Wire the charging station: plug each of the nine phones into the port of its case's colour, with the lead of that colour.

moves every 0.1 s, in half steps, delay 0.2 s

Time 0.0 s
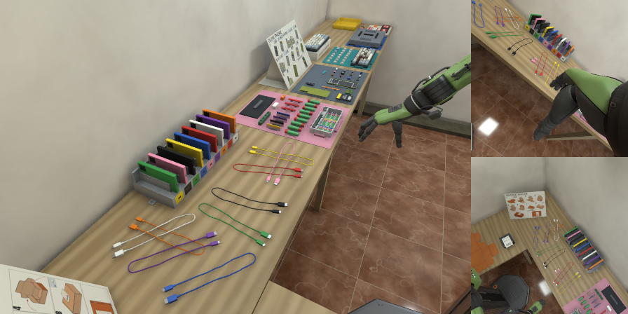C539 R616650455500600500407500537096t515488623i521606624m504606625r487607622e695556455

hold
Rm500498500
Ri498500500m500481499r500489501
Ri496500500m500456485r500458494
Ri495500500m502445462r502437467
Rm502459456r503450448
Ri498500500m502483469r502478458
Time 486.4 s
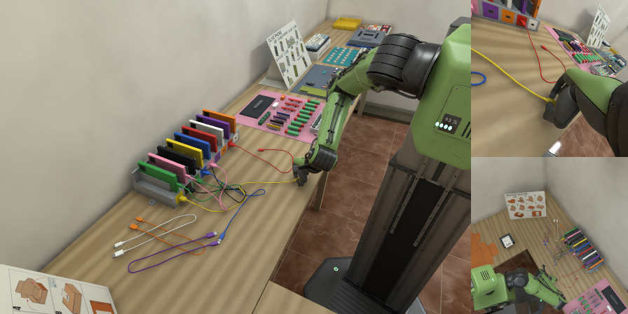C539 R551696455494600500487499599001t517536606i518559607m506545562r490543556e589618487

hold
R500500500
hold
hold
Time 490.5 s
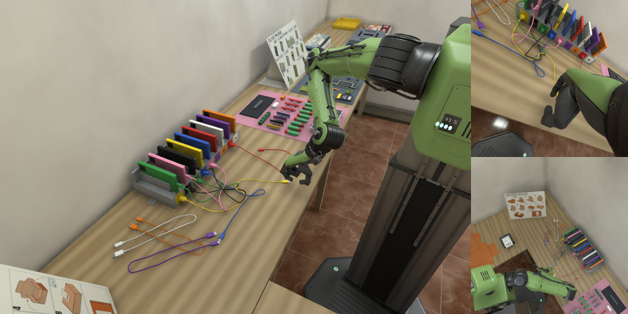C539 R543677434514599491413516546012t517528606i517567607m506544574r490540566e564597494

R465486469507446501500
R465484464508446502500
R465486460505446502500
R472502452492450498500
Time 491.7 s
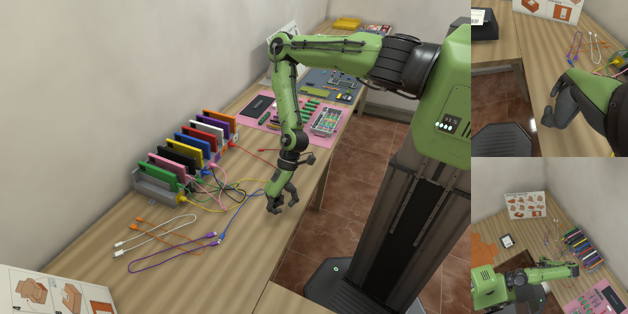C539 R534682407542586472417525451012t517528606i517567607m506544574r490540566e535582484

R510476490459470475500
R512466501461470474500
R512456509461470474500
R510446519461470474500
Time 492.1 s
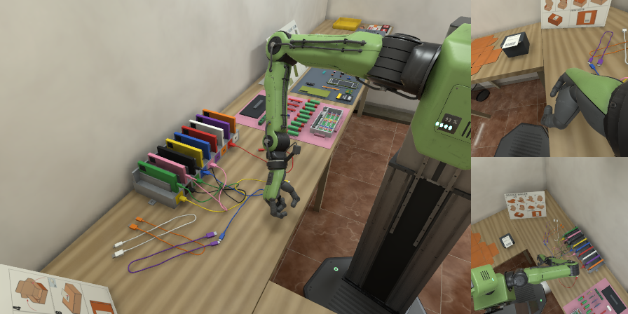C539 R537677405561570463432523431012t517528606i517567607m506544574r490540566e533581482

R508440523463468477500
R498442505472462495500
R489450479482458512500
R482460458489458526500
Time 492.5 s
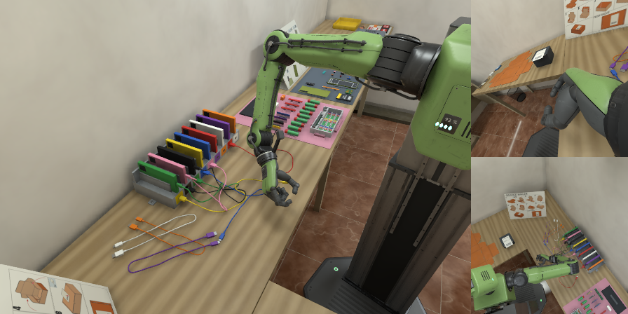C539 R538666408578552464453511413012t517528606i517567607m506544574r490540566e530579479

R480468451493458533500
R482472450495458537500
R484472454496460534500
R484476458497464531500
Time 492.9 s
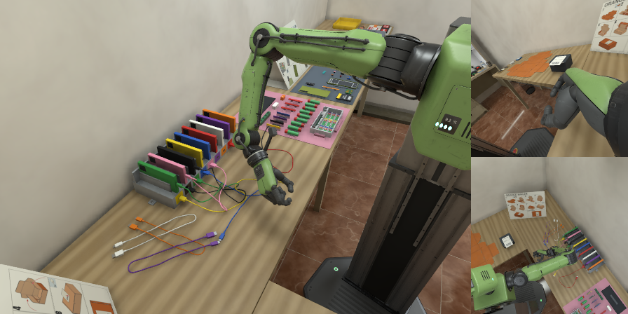C539 R534659400573567485481498402012t517528606i517567607m506544574r490540566e518569467

R485480465497468529500
R489484472499474523500
R493488479498480517500
R497494490499490510500
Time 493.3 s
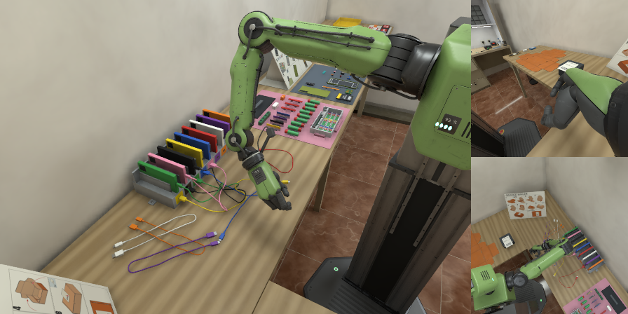C539 R531655393559580499505495400012t517528606i517567607m506544574r490540566e511559454

R501498497
R500500500500500500500
hold
B500500501
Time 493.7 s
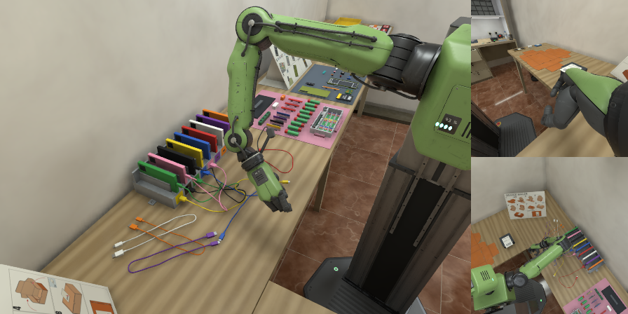C539 R530655392556583501510495401012t517528606i517567607m506544574r490540566e510557452

B500500506
B500500517
B500500530
B500500542
R501498497 B500500552
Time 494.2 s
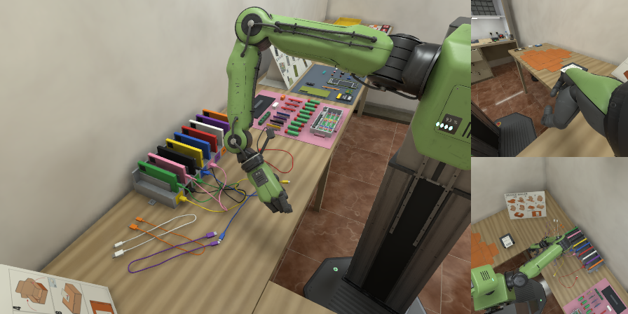C539 R530655389556583503513495401012t517528606i517567607m506544574r490540566e508557447

B500500562
B500500570
R502500499 B500500576
B500500579
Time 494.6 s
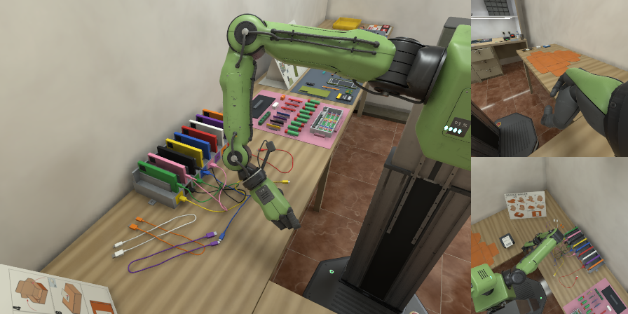C539 R534654371555583513531495405012t517528606i517567607m506544574r490540566e502557425

B500500581
B500500582
B500500580
B500500577
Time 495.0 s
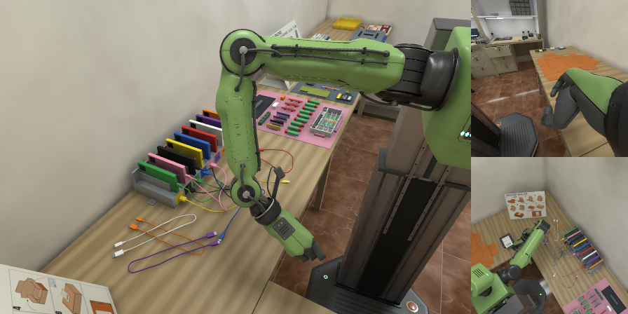C539 R543655352551583524549495413012t517528606i517567607m506544574r490540566e500557395

B500500571
B500500563
B500500554
B500500544
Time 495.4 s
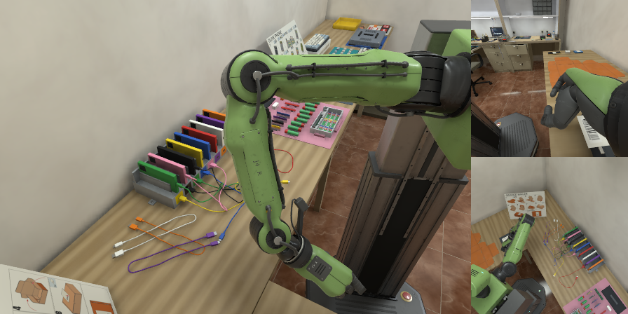C539 R555655334544583534567495426012t517528606i517567607m506544574r490540566e504557368

B500500532
B500500520
B499500508
R498500501 B492500501
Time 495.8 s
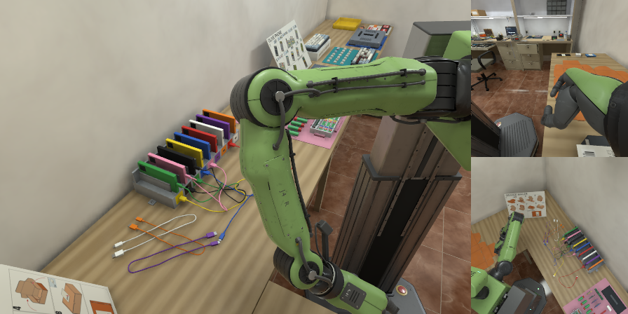C539 R564655326540583539575495434012t517528606i517567607m506544574r490540566e508557356

B479500499
B465500499
B453500500
B443500500
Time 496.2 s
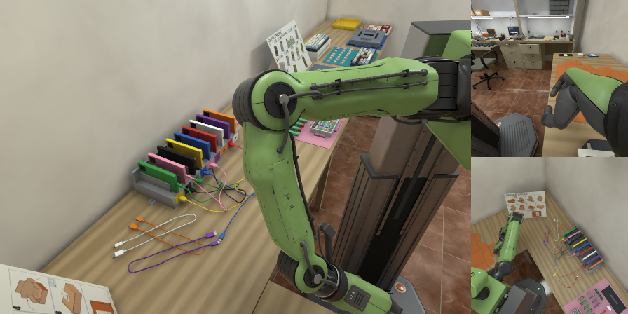C539 R564655330540583540576495435012t517528606i517567607m506544574r490540566e508557363

B437500501
B435500501
B437500501
B441500501
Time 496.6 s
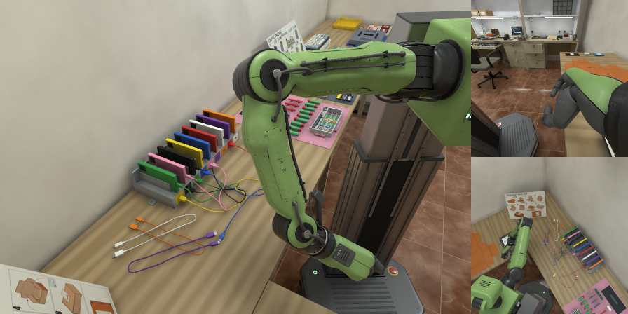C539 R564655355540583540576495435012t517528606i517567607m506544574r490540566e509557388

B449500501
B459500501
B472500500
B487500500
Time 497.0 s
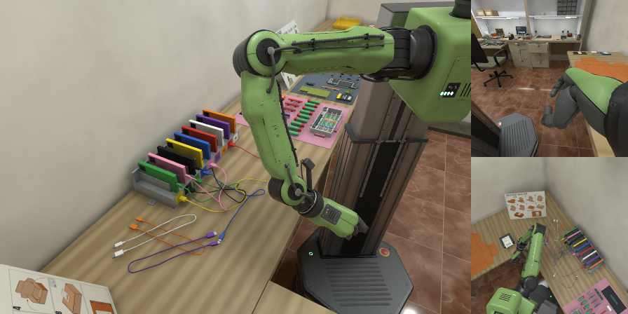C539 R564654378540583539576495435012t517528606i517567607m506544574r490540566e509557409

B497500495
B501500486
B501500474
B501500462
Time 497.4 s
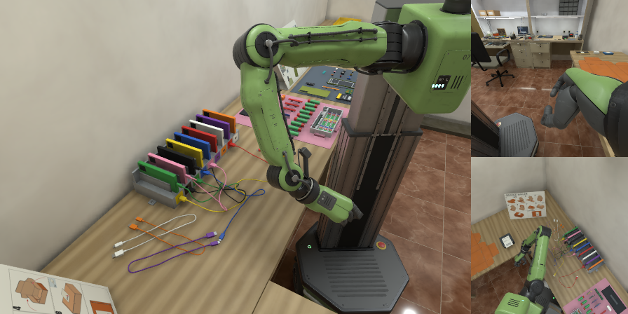C539 R564655383540583539575495434012t517528606i517567607m506544574r490540566e508557414

B500500451
B500500442
R500502500 B500500434
B500500428
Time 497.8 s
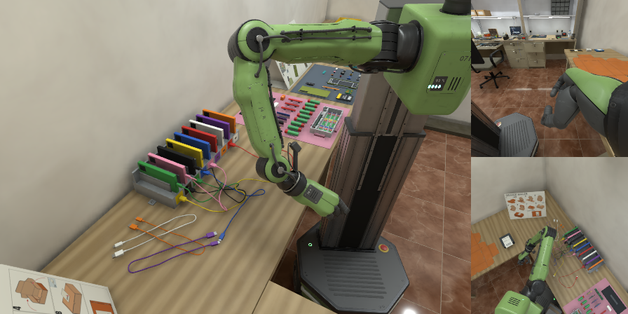C539 R555655392544583534567495426012t517528606i517567607m506544574r490540566e503557431

B500500422
B500500419
B500500418
B500500418
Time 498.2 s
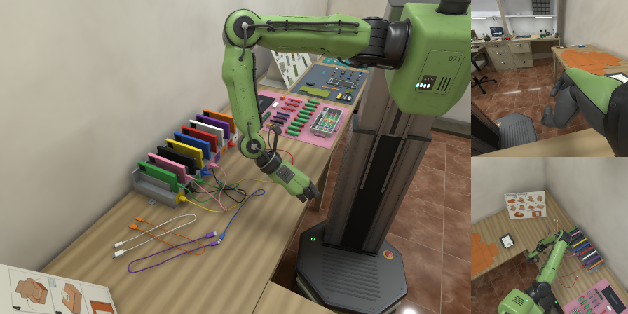C539 R543655409551583524550495414012t517528606i517567607m506544574r490540566e500557459

B500500419
B500500423
B500500429
B500500437
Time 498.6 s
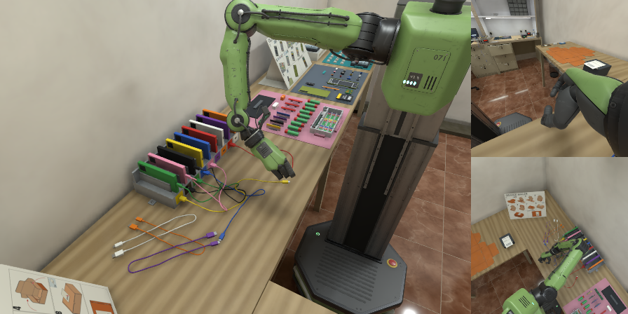C539 R533655433555583510526495404012t517528606i517567607m506544574r490540566e504557489

B500500446
B500500455
B500500465
B500500477
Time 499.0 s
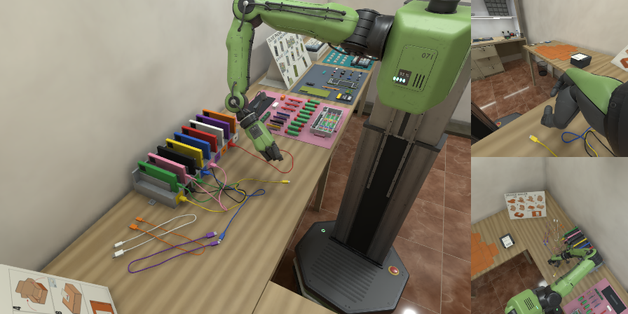C539 R530655448556583502512495401012t517528606i517567607m506544574r490540566e510557509

B500500490
R501498497
hold
hold
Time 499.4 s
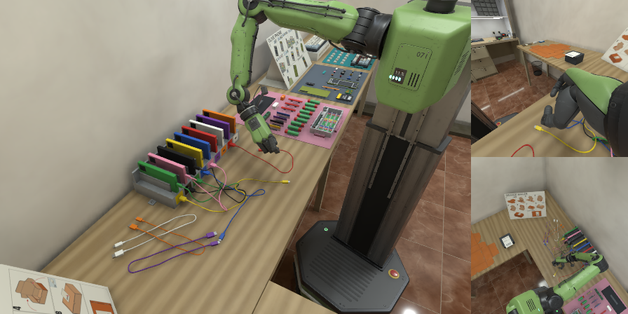C539 R530655454556583499506495400012t517528606i517567607m506544574r490540566e512557514

hold
hold
R500502500
R500510500e500510500
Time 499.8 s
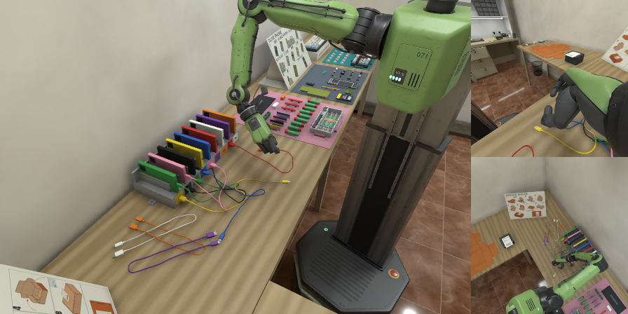C539 R530655453556583499506495400012t517528606i517567607m506544574r490540566e512557514

R502524499e500524500
R500538500e500538500
R499550498e500546500
R499556498e501548502
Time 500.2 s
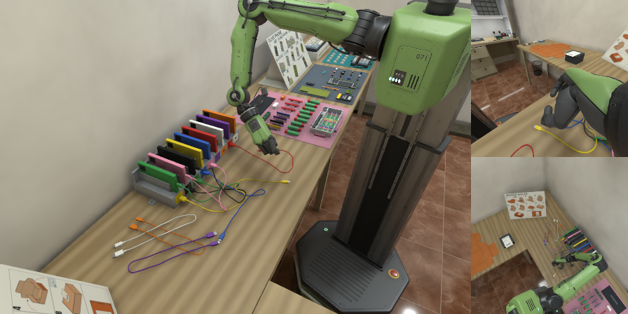C539 R530658453556583499506495400012t517528606i517567607m506544574r490540566e512562514

R501556497e501548502
R500552496e500548500
R498548497e500546500
R498548497e500546500
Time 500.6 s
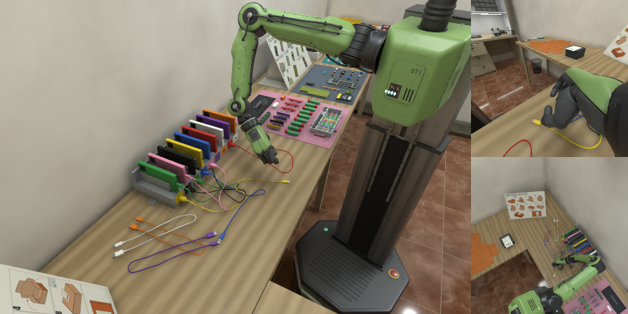C539 R530669454555583499506495400012t517528606i517567607m506544574r490540566e512572514

R498550497e500546500
R501552497e500548500
R501552497e500548500
R498548497e500546500
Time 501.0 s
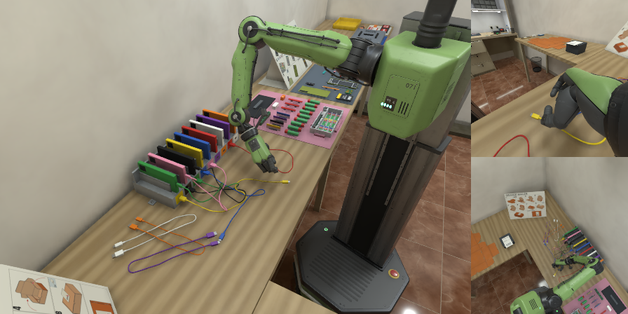C539 R530679454555583499506495400012t517528606i517567607m506544574r490540566e512582514

R498540497e500544500
R498528497e499534498
R501514497
hold
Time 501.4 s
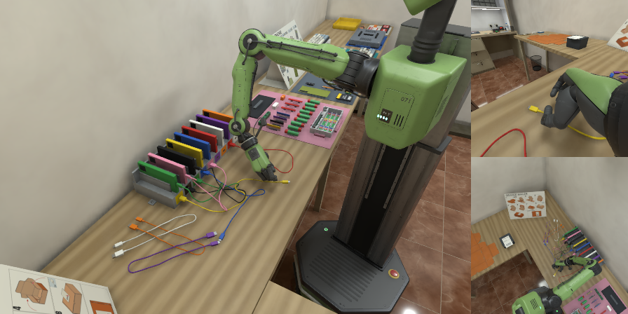C539 R530688453556583499506495400012t517528606i517567607m506544574r490540566e512591514

hold
R501500502
hold
hold
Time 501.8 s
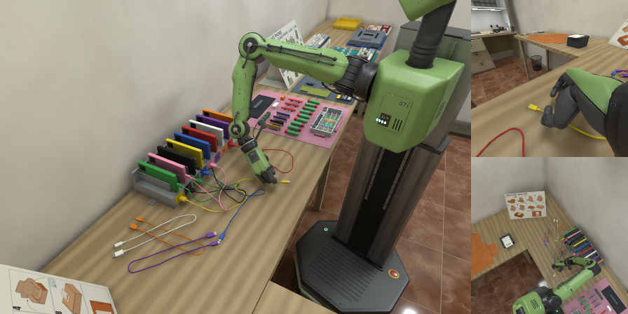C539 R530688453556583499506495400012t517528606i517567607m506544574r490540566e512591514

hold
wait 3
R510508501501498502500
R523516503502496503500
R530520503505496504500
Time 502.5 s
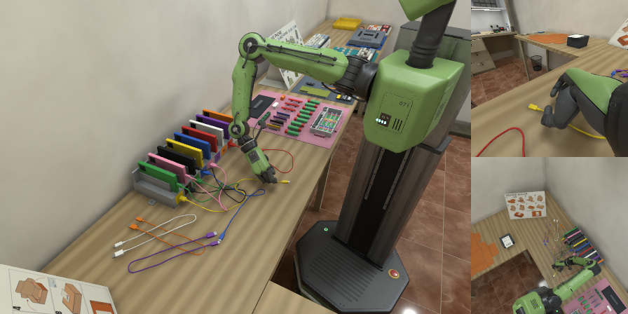C539 R530689453556583499506495400012t517528606i517567607m506544574r490540566e512591514

R533520504505496504500
R531520505503496505500
R528518504501498506500
R523516503501500506500
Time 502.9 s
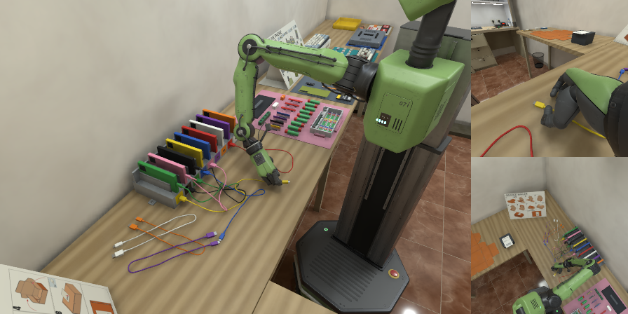C539 R536693454553584503509498400012t517528606i517567607m506544574r490540566e511592512

R515516502502502508500
R507512500501502509500
R502510499500504507500
R500508500500504507500
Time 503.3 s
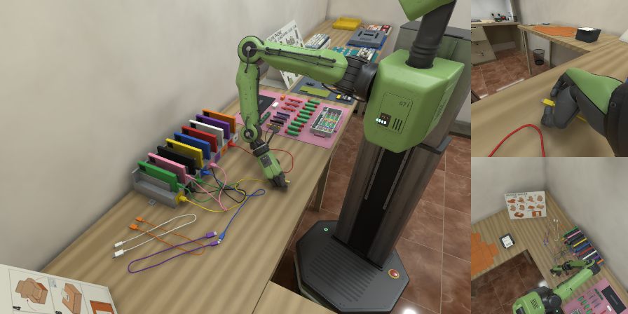C539 R540697455548588504509500400012t517528606i517567607m506544574r490540566e512593513

R500510500500504507500
hold
Ri500501501
Rt499499502
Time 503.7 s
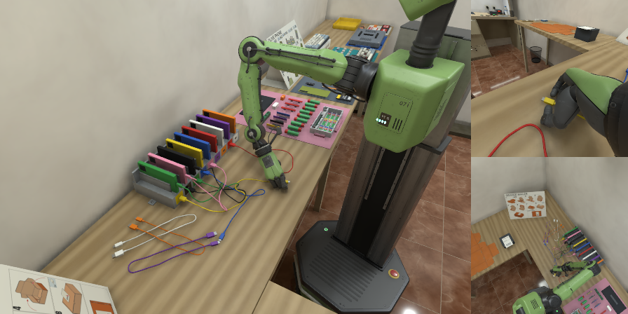C539 R540697455544590503507500400011t518528605i518566606m506544574r490540566e512594515

Rt498499502i499501502
Rt498503502i499498502
Rt499504502i500497502
Rt499504501i500496501
Rt499504501
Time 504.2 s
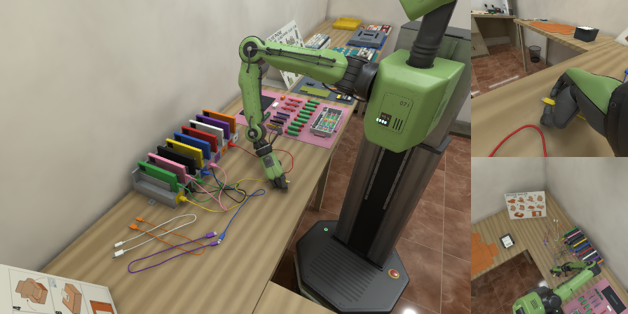C539 R540697454544590502507500400010t519529606i518564607m506544574r490540566e512594515

Ri500496501
Rt498503501i500496501
Rt498498501i500496501
Ri500496501
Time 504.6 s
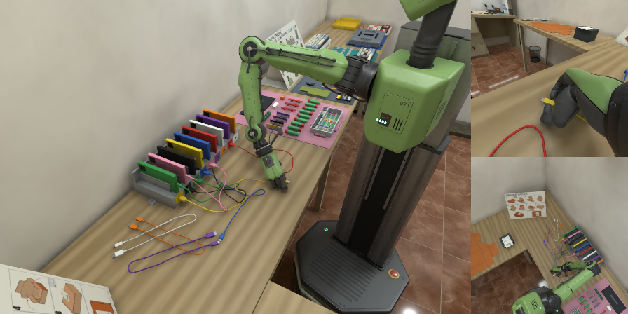C539 R540697454544590502507499400006t519531606i518561607m506544574r490540566e512594515

Ri500496501
Ri500496501
Ri500496501
Ri500496501
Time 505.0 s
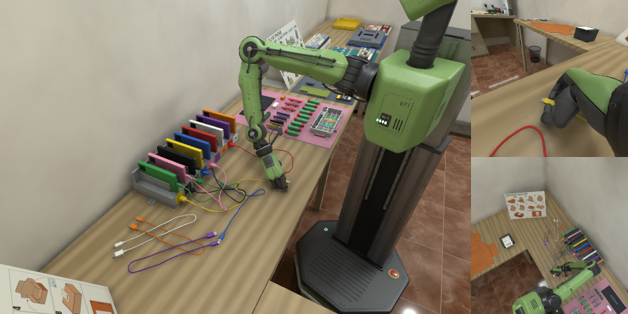C539 R540697454544590502507499400004t519531606i519557607m506544574r490540566e512594515

Rt499501500i500500501
Rt499504499i500499499m500500498r500500498
Rt499506498i501497498m500500497r500500497
Rm500500497
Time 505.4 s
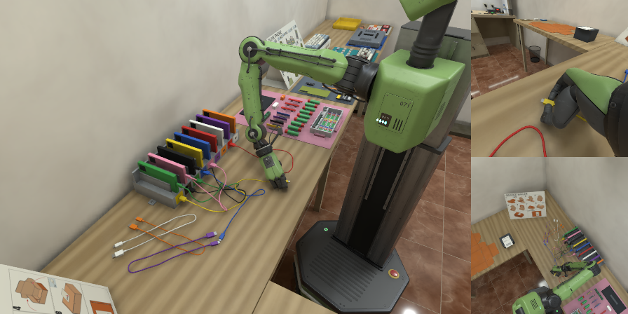C539 R540697454544590502506499400003t519532605i519556607m507544574r490540566e512594515

Rt499504499i501494499m500500497r500500497
Rm500500497r500500497
hold
Rm500500497r500500497
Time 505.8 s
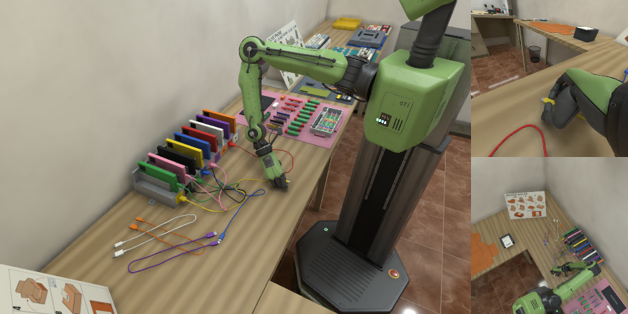C539 R540697455544590502506499400001t520534606i519556607m507544569r490540561e512594515

hold
Rm500500497r500501497
hold
Rm500500497r500501498
hold
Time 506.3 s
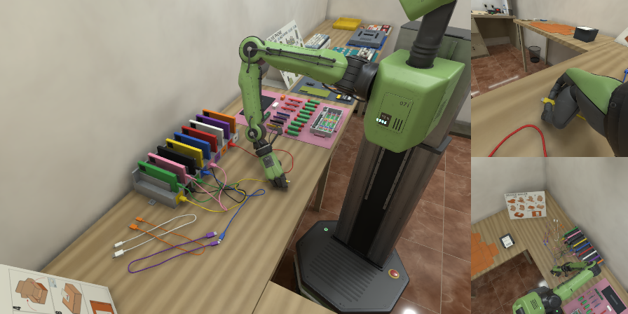C539 R540697455544590502506499400001t520533606i519556607m507544565r490541557e512594515

hold
Rm500501499r500502499
hold
R500504504502498499500
R500502504502498496500
R500498504502498492500
R502494503501496490500
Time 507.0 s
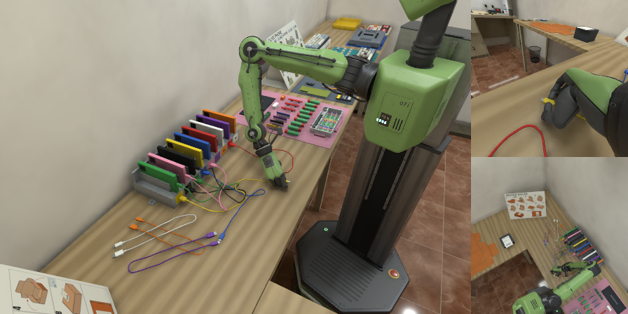C539 R540697455545589503507500400002t520534606i519556607m507545563r490543556e512594514

R508490502500494488500i501494496
R514484501501494486500t499501498i500495497
R519476500501492483500t499500499i500497498m500500501r500499501
R522472501502492480500m500500502r500499502
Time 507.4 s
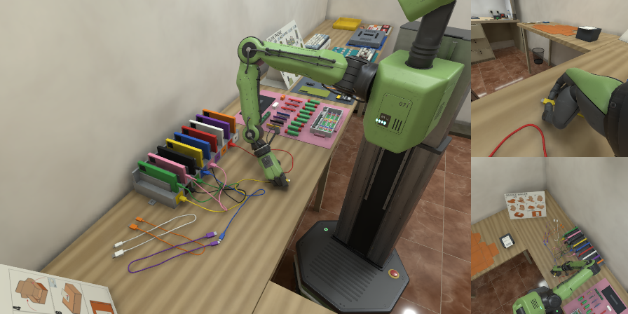C539 R541695455552585505511499401002t519534606i519556608m507545563r490543556e511593512

R520474502502492480500m500500503r500499503
R517478501501494483500
R510486501
hold
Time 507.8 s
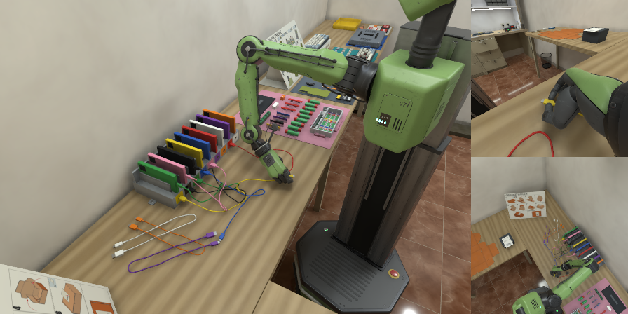C539 R545690456562578509515499401002t518533606i519556608m507545565r490542558e510591509

hold
hold
R500502500500498500500
hold
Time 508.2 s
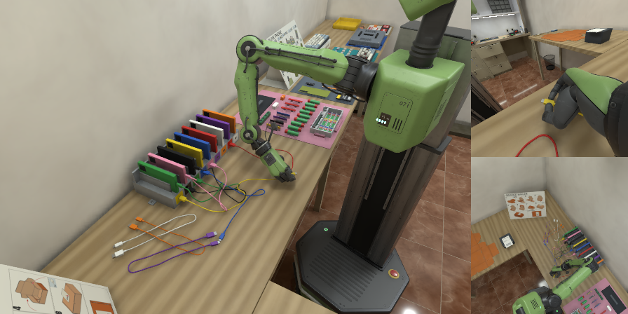C539 R546689456563577509516499401002t518533606i519556608m507545566r490542559e510591509

R500500500500500500500
Ri501496498m500499501r500499501
Rt501504498i501494496m500499500r500500499
Rm500500499
